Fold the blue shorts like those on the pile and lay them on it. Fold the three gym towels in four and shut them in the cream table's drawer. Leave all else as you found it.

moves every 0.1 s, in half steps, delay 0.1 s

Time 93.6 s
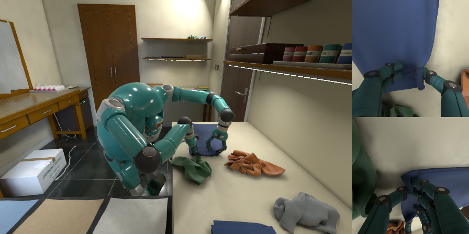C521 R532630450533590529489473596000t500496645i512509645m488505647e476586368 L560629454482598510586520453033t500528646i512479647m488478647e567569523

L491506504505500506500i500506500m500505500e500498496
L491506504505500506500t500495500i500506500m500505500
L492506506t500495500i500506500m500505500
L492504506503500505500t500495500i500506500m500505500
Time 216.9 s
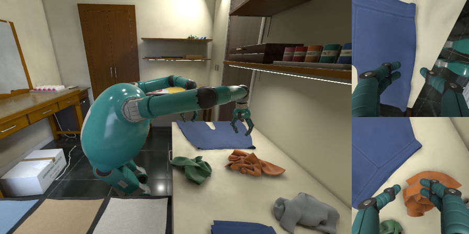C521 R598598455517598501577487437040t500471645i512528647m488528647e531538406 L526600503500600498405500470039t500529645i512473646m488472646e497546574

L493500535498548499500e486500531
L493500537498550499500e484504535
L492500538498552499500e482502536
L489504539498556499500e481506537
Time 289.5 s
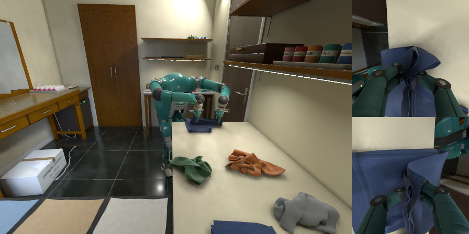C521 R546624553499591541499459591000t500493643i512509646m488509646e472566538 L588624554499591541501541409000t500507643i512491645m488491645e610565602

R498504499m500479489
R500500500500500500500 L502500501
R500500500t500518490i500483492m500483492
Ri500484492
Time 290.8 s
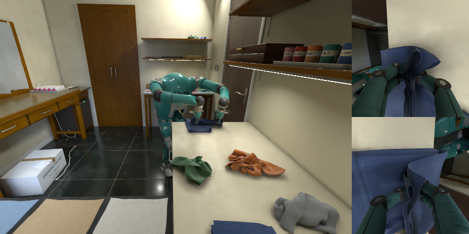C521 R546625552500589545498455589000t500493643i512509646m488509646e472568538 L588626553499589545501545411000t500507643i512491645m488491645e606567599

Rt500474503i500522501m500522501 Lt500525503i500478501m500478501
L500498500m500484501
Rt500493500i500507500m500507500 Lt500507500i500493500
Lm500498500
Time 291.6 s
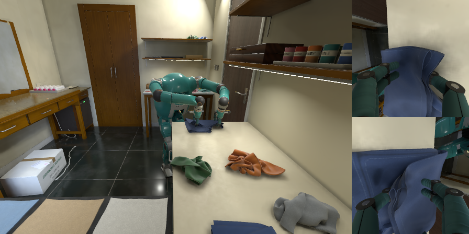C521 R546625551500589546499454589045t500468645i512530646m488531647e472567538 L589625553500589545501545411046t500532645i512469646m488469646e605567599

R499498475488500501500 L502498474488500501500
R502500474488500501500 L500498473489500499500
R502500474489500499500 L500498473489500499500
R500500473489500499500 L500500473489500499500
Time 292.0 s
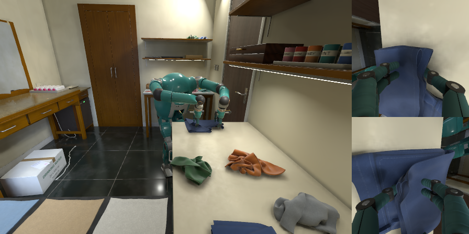C521 R546624546499592539499461592045t500468645i512530646m488531647e473565538 L589625547499592539502539408046t500532645i512469646m488469646e603566598

R500500473489500499500 L502500472489500499500
R501500476489500499500 L500500473488500501500
R502500474488500501500 L500498473488500501500
R501494476487500500500 L502494474487500498500e498486499
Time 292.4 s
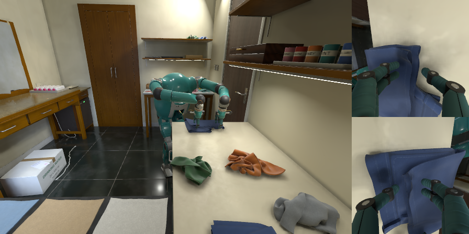C521 R546624540500595531499469595045t500468645i512530646m488531647e473564538 L589625541499595531502531405046t500532645i512469646m488469646e601565597

R497478487483498498500 L505478485483500498500
R492458498479496498500 L506458496479500498500
R492448503476496499500 L507446504478500500500
R492452503480496499500 L506452505479500501500
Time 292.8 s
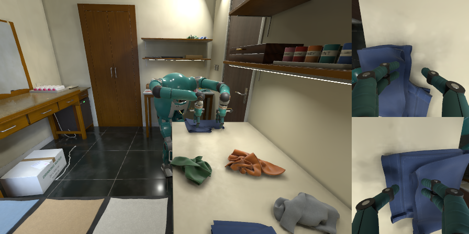C521 R545621537500598521498479598045t500468645i512530646m488531647e471559538 L589621537500598521502521402046t500532645i512469646m488469646e606561599

R496470500489496499500 L504470502487500500500
R498490499496498500500
hold
hold
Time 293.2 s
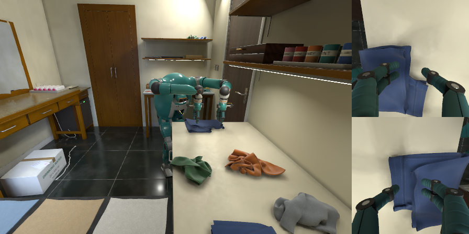C521 R544613537500600509495491599045t500468645i512530646m488531647e469554538 L590613538500600509502509400046t500532645i512469646m488469646e613557604

hold
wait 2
L501502503
hold
hold
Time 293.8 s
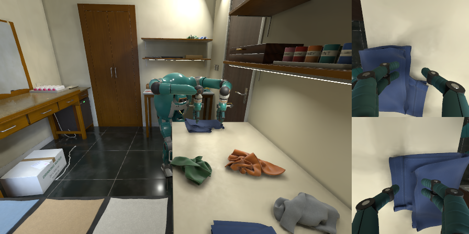C521 R544613537500600509495491599045t500468645i512530646m488531647e469554538 L590613538500600509502509400046t500532645i512469646m488469646e613557604

hold
B497501500
B489505499
L499498502 B477510499
B466515499
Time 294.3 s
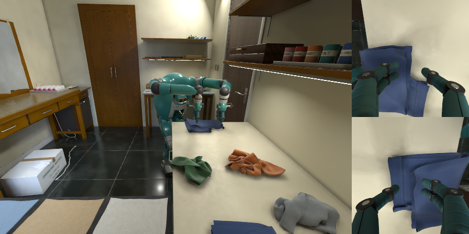C521 R544614538500600509495491599045t500468645i512530646m488531647e469554540 L590614539500600509502509400046t500532645i512469646m488469646e613558606

B456520498
B449523497
B444525497
B443525497
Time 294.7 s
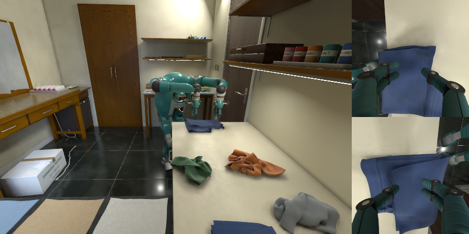C521 R543613558500600509495491600045t500468645i512530646m488531647e468554560 L589613559500600509501509400046t500532645i512469646m488469646e612557625

B443525497
B446524498
B451522498
B459518498
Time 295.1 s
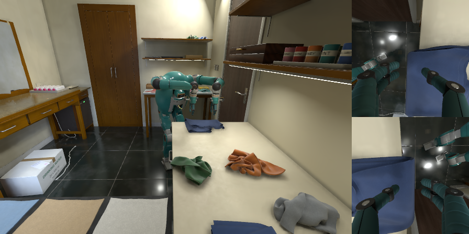C521 R541613585500600509496491600045t500468645i512530646m488531647e466554587 L587613586500600509500509400046t500532645i512469646m488469646e611558651

B469514498
B480509499
B492504500
hold
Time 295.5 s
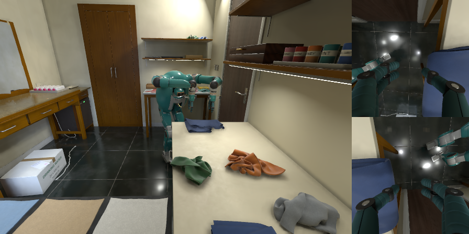C521 R540613600500600508497492600045t500468645i512530646m488531647e465554603 L586613601500600509500509400046t500532645i512469646m488469646e610558667

hold
hold
hold
hold
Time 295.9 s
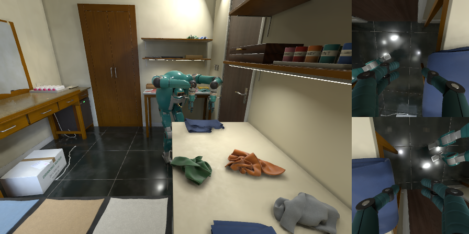C521 R540613600500600509497491600045t500468645i512530646m488531647e465554603 L587613601500600509500509400046t500532645i512469646m488469646e610558667

hold
hold
R498504504487500499500t500492500i500508500m500508500 L501506503487500500500t500508500i500492500m500492500
R497510507472500498500t500484500i500516500m500516500 L501510507472500503500t500517500i500483500m500483500
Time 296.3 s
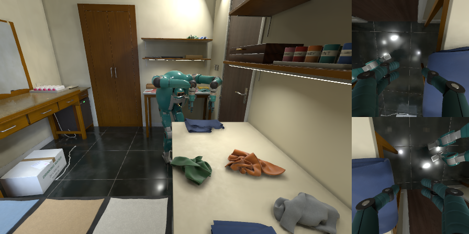C521 R540613601500600509497491600045t500468645i512530646m488531647e465554603 L586613601500600509500509400046t500532645i512469646m488469646e610558667

R497512507466500497500t500484500i500516500m500516500 L504512511467500504500
R497512507466500497500i500511500 L502512510467500504500
R496512505469500496500 L501512507467500504500
R496512505469500496500 L501512507467502504500m500498500
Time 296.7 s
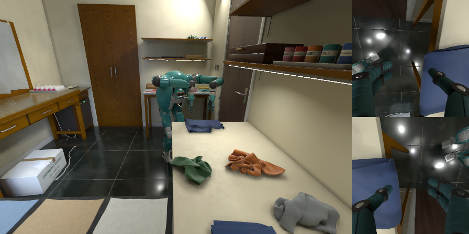C521 R540616602502599486497514599076t500452646i512546647m488546647e464552603 L587615602498599486500486401077t500548645i512454646m488454646e622559677

R495512506468500498500 L503514508467502504500
R497512507466500497500 L503514508467500504500
R497514507467500496500 L501514507467500504500
R497514507468500498500 L501514507468500503500
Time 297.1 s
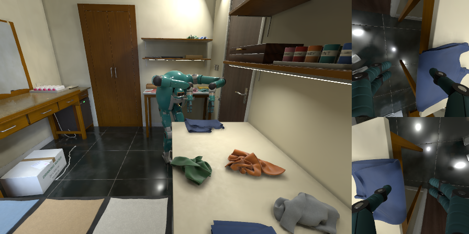C521 R539618602504592462498538592079t500451645i512547647m488547647e466551604 L587618603495592462500462407079t500549645i512453646m488452646e631563688

R497514507468500498500 L501514507468500503500
R497514505468500498500 L501514507467502504500
R494516499470498497500e528508506 L499518502468502503500
R494520495472498498500 L500520496471502502500
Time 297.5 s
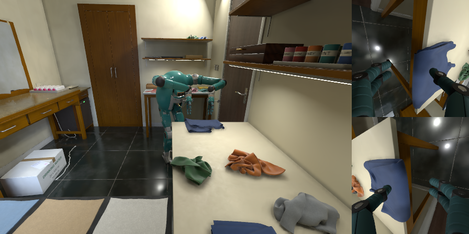C521 R538620603506582443499557582079t500451645i512548647m488547647e471553604 L588620604493582443501443418079t500549645i512453646m488452646e636568699

R493522492474498499500 L499522493471504502500
R493524492474498499500 L499526493471504502500
R494522493472498498500 L497522492471504502500
R494522493474500499500e537512511 L497522492471504502500
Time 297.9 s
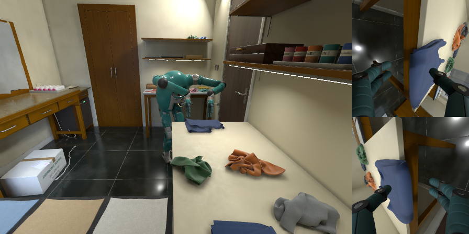C521 R537625601508566425499575566079t500451645i512548647m488547647e476556605 L587625602490565425500424435079t500549645i512453646m488452646e638576706

R493522492474500499500e546498515 L499524493471504502500
R493520492472498498500e551498519 L499524493471504502500
R493522492474498499500e550508521 L497522492469502501500
R493520490474500499500e541520517 L498522490469502501500
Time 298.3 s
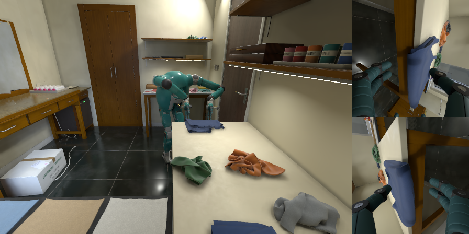C521 R535629600509549414499587550079t500451645i512548647m488547647e485558608 L587630600487547413500412453079t500549645i512453646m488452646e637589712

R493522490474500499500 L498524490471504502500
R494522493474498499500 L500522491472504503500
R495514496 L500514496482502500500
R498504499496500500500 L500506500
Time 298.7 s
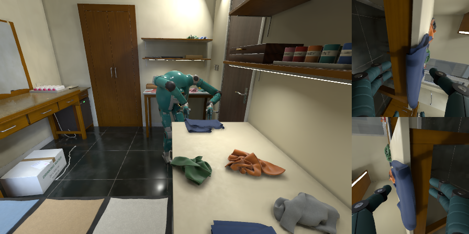C521 R534634597510531406500595531079t500451645i512548647m488547647e493564611 L587634598484527405500404473079t500549645i512453646m488452646e631607719

hold
hold
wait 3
L501498498
hold
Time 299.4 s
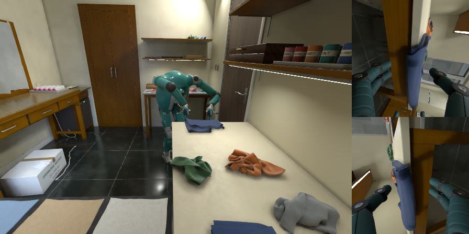C521 R534634597510529405500596529079t500451645i512548647m488547647e493565612 L587635598484524404500403475079t500549645i512453646m488452646e629609721

hold
hold
R501500483 L498502481
R503500464 L495504464
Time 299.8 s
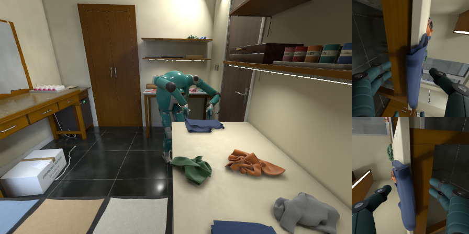C521 R534634597510529405499596530079t500451645i512548647m488547647e493565612 L587635598484524404500403475079t500549645i512453646m488452646e629609721

R505500456 L492504456
R504500458 L493504457
R504498458 L495502458
R504498458e491486496 L495504458
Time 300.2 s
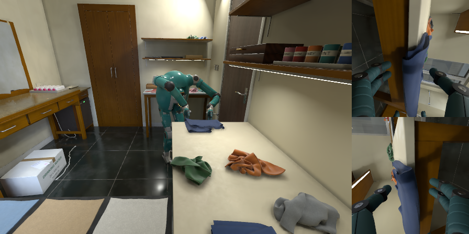C521 R535634588510529405499596529079t500451645i512548647m488547647e490563610 L585635588484524404500403475079t500549645i512453646m488452646e627610713

R503500460 L493502457
R504500462 L495502463
R502498477 L496502476
R502498492
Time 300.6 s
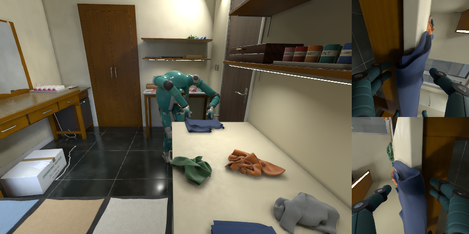C521 R536634579510529405499596529079t500451645i512548647m488547647e488561609 L584636580484524404500403475079t500549645i512453646m488452646e623610704

hold
hold
Rt500505500i500496500m500496500 L501498503t500495500i500505500m500505500
R499498502t500506500i500495500m500495500 Lt500494500i500506500m500506500
Ri500495500m500495500 L501498503
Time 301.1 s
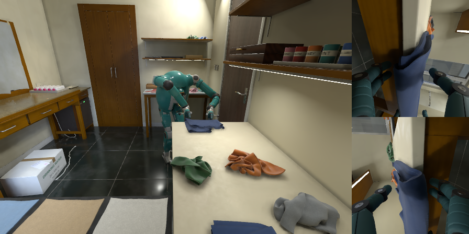C521 R536634579510529405499596529076t500453645i512546647m488546647e487561609 L584636579484524404500403475075t500547645i512455646m488454646e623609704

R501498503i500495500m500495500 L501498503t500496500i500505500m500505500
R501498503t500504500i500495500m500495500 L501498503t500496500i500505500m500505500
Rt500504500i500495500m500495500 L500498504t500495500i500505500m500505500
R500498500t500505500i500495500m500495500 L500498504t500495500i500505500m500505500
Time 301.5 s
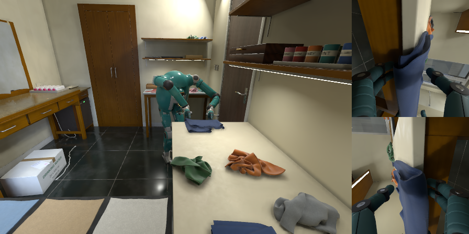C521 R536633580510529405499596529065t500458645i512540647m488540647e487560609 L584635580484524404500403475064t500541645i512461646m488460646e624609704

R500498500t500505500i500495500m500495500 L501498503t500495500i500505500m500505500
R499498502t500505500i500495500m500495500 L501496503t500495500i500505500m500505500
R499498502t500505500i500495500m500495500 L501496503t500495500i500505500m500505500
R499496502t500505500i500495500m500495500 L501496503t500495500i500505500m500505500
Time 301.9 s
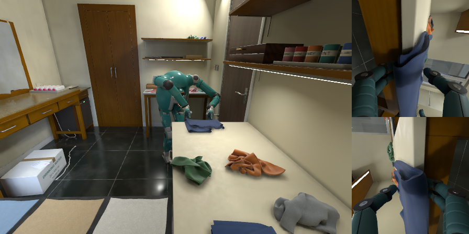C521 R536633580510529405499596529055t500463645i512535647m488535647e487560609 L584635581484524404500403475054t500536645i512465646m488465646e624609705

Rt500505500i500495500m500495500 Lt500495500i500505500m500505500
R500498500t500505500i500495500m500495500 L499496502t500495500i500505500m500505500
R500498500t500505500i500499500m500495500 L499496502t500495500i500505500m500505500
R501496503t500505500m500495500 L499496502t500495500i500505500m500505500
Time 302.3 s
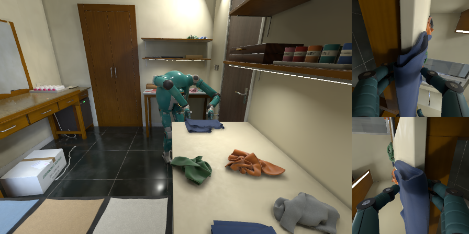C521 R536632580510529405499596530043t500470646i512532647m488529647e487560609 L584634581484524404500403475041t500529645i512472646m488471646e625608705

Rt500505500m500495500 L499496502t500495500i500504500m500505500
Rt500505500m500495500 L499496502t500495500i500504500m500505500
R500500500t500505500m500495500 Lt500496500i500504500m500505500
Rt500505500m500495500 L500498500t500496500i500504500m500505500
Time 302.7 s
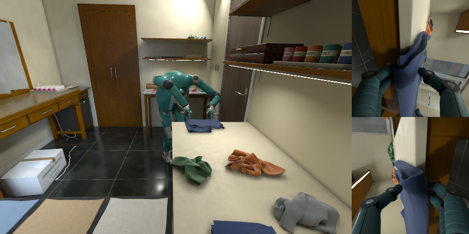C521 R536632580510529405500596529034t500476645i512531647m488524647e487559609 L584633582484524404500403475030t500523645i512477646m488476646e625608705

R500498500t500505500m500495500 L501498498t500496500i500504500m500505500
Rt500505500m500495500 L501498498t500496500i500504500m500505500
Rt500505500m500494500 L501498498t500496500i500504500m500505500
Rt500505500m500494500 Lt500496500i500504500m500505500
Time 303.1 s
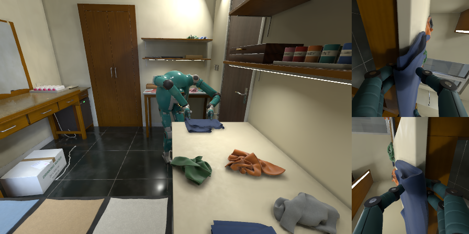C521 R536631581510529405499596530027t500482645i512531647m488520647e487559609 L584633581484524404500403475020t500519645i512481646m488482647e625607705

Rt500505500m500493499 Lt500495500i500504500m500505500
Rt500505500m500492499 L501498498t500495500i500505500m500505500
Rt500505500m500492499 Lt500495500i500505500m500505500
Rt500505500 Lt500495500i500505500m500505500
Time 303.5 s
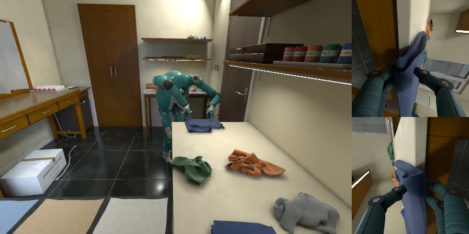C521 R536632581510530405499595530020t500487646i512531647m488517648e487559609 L584632582484525404500403475012t500514646i512483647m488487647e625607705

Rt500505500m500492499 L500498496t500495500i500506500m500506500
Rt500506500m500492499 Lt500494499i500507499m500506499
Rt500506500m500491499 L500496496498500499500t500493499i500508499m500507499
Rt500507499m500490498 Lt500497499m500508499
